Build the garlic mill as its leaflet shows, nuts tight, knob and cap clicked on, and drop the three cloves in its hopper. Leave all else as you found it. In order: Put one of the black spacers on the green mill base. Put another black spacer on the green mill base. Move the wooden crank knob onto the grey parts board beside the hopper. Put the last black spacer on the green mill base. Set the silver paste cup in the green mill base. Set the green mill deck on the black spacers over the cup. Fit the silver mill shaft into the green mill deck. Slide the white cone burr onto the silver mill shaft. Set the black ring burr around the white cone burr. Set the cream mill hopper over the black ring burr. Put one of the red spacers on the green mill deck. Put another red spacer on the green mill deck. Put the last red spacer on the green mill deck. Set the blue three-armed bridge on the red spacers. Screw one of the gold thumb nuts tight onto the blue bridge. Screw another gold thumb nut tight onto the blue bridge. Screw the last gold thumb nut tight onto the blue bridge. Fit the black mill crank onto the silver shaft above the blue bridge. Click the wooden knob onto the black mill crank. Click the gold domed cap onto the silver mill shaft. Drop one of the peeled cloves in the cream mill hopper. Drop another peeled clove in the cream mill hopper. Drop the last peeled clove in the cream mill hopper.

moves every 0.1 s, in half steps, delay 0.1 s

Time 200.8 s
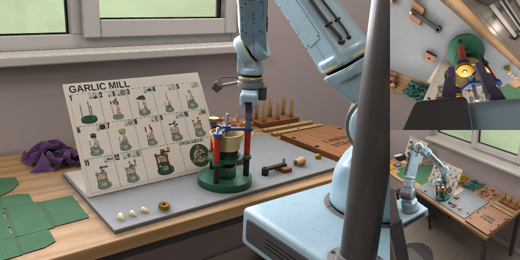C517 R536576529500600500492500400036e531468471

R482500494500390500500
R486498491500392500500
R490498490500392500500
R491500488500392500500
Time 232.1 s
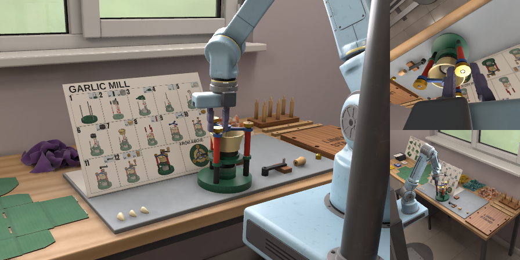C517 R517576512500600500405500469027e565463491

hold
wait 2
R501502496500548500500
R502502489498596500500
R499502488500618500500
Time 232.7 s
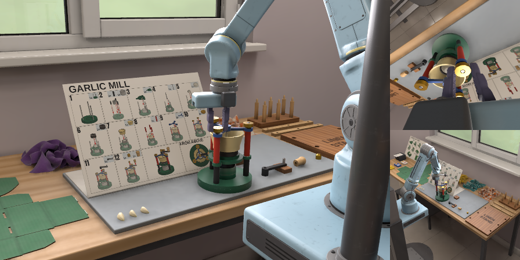C517 R517576512500600500402500481027e564462490

R497502488500616498500
R494502489500616498500
R492502492500614498500
R490502492500614498500
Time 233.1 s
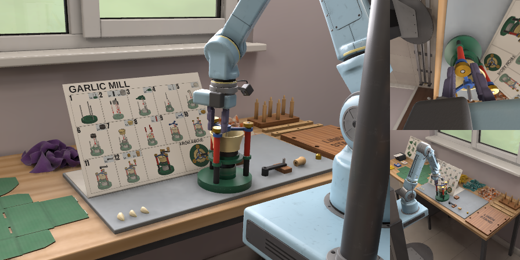C517 R516576509499600499423500564027e558460483

R490502494500616498500
R489502498500616498500
R490502500500614498500
R488502503500618500500
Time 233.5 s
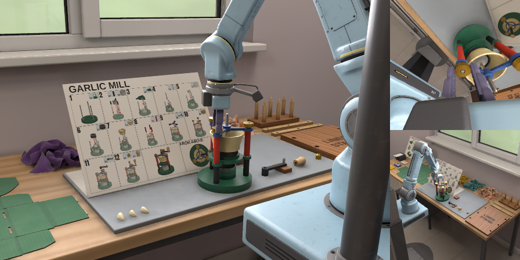C517 R514576508499600500497500600027e552460478

R491502504500616500500
R492502508500616498500
R494502510498614498500e462508476
R494502511500614500500e464508477
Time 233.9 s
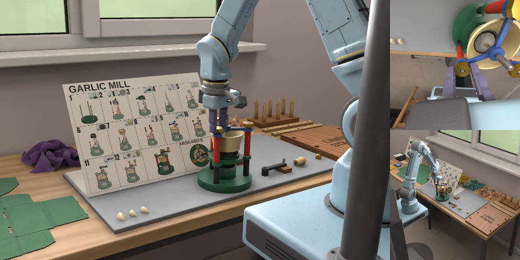C517 R512576509500600501575500566027e546460473

R497502513500614500500e469508480
R501502514500614500500
R503502514500616498500
R505502513500614500500
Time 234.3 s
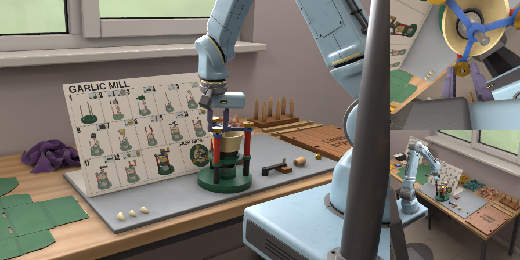C517 R511576512500600501599500486026e538462468

R509502512500614500500
R510502510500614500500
R512502508500616498500
R513502505500614498500
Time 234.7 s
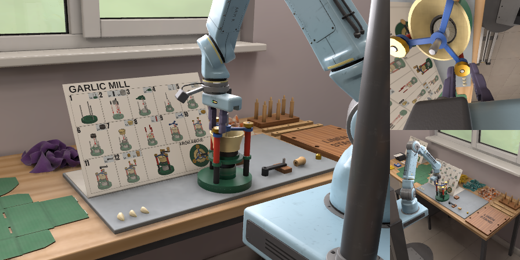C517 R512576514500600500553500415025e532464463

R515502503500606500510
R511502502500568500500
hold
hold
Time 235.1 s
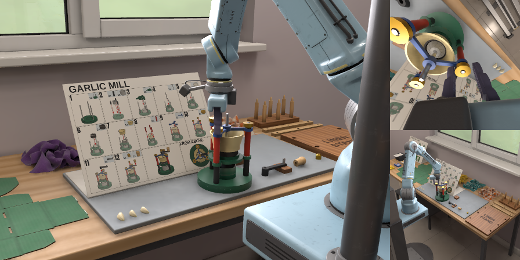C517 R515576515500600500484500401035e526467459

hold
R499500504500488500500
R497500507500472500500
R493500504500438500500
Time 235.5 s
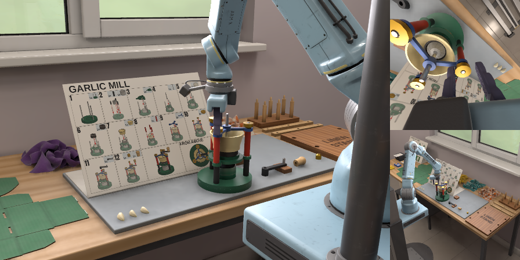C517 R514576515500600500487500401036e526467459

R485500499500408500500
R485500495500392500500
R486500491500392500500
R487498488500390500500
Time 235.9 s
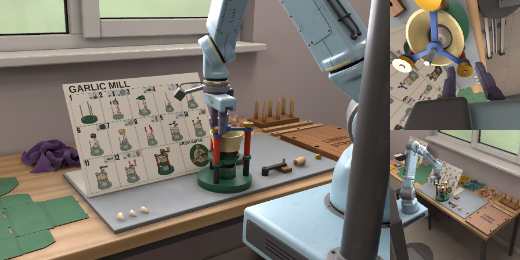C517 R512577515501600500546500411036e531465464

R491500488500390500500
R493500485500392500500
R496500482500390500500
R500500484500388500500
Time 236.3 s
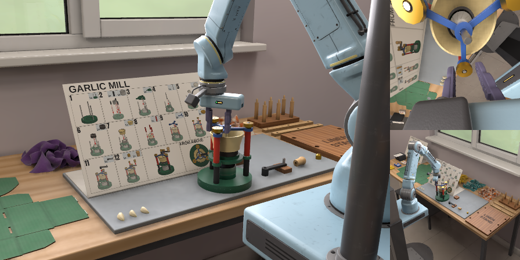C517 R510576512500600501596500474036e537463468

R505500485500390500500
R507500486500392500500
R509500486498392500500
R512500489498388500500
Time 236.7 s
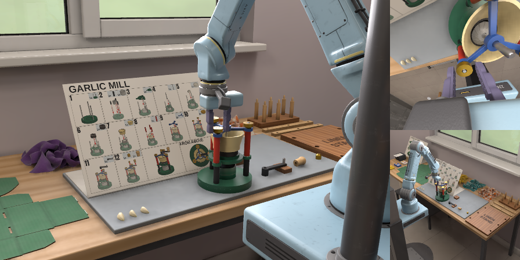C517 R511576509500600501584500554036e544461472

R515500493500390500500
R515500495500390502500
R516500497500392502500
R517500502500392500500
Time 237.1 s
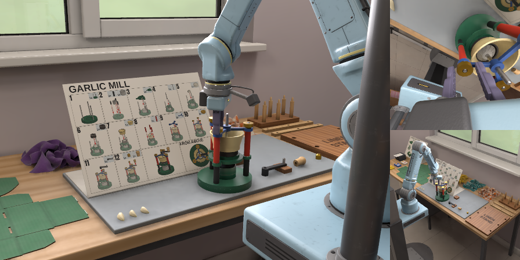C517 R513576507499600500516500599036e551460476

R515500505500392500500
R514500507500392500500
R512500510500390502500e526502523
R509500512500390502500
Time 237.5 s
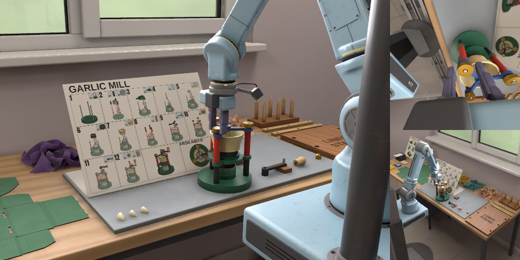C517 R517576508500600500439500579036e557460482

R507500515500390500500
R504500518500388500500
R500500516500394500500
R496500511500426500500
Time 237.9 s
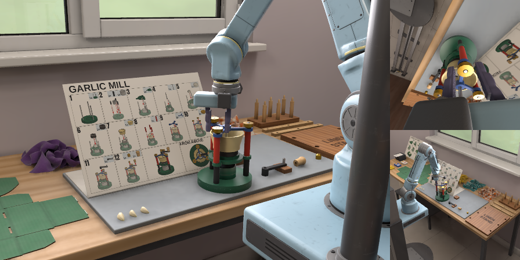C517 R518576511500600500400500507036e563461488

R493500504500458500483
R494500499500482500500
hold
hold
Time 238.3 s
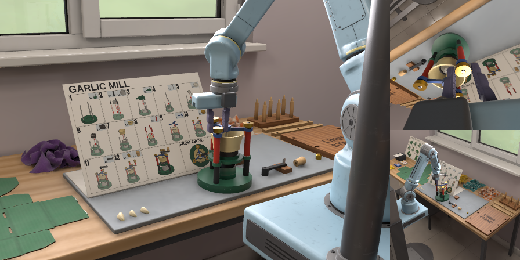C517 R517576512500600500405500469028e565463491

hold
hold
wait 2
R501502496500546500500
R502502491498592500500
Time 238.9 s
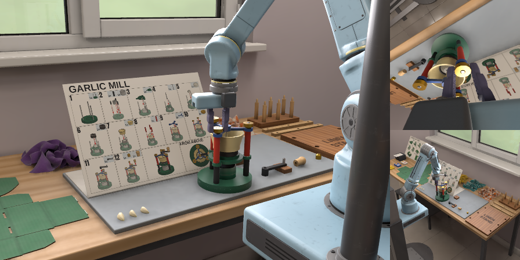C517 R517576512500600500405500469027e565463491

R499502488500610500500
R497502488500612500500
R496502491500610500500
R494502491500608498500
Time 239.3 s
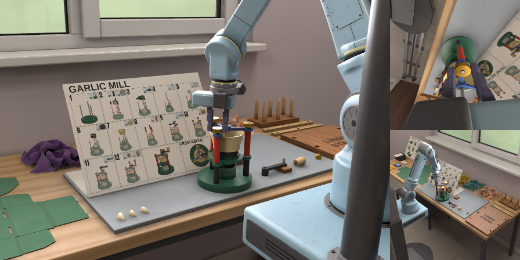C517 R517576510499600499409500542027e560461485

R492502493500610498500
R492502493500610498500
R491502496500608498500
R491502498498608498500
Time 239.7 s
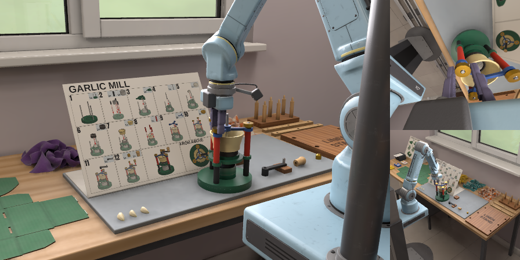C517 R515576508499600500469500595027e554460480

R492502502498610498500
R493502504498610498500
R493502506500612498500
R495502505498606498500
